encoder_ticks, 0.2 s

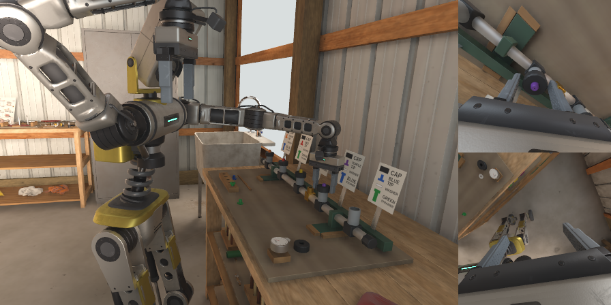R joints 17 137 17 108 -33 104 -155, 256 -312 467, 0 0 -100, 0 -100 0, 110. L joints 86 15 -88 41 87 -88 -101, 610 172 134, 0 0 -100, -81 59 0, 57. Torso joints 470. Base. Camera 482 -897 499, -19 95 -23, 98 21 2
2244,3607,2245,3275,1671,3230,289,110,3030,2216,1043,2510,3039,1050,904,57,470,0,0,2048

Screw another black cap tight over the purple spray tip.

2244,3607,2245,3275,1671,3230,289,110,3024,2215,1062,2509,3022,1044,1205,57,470,0,0,2048
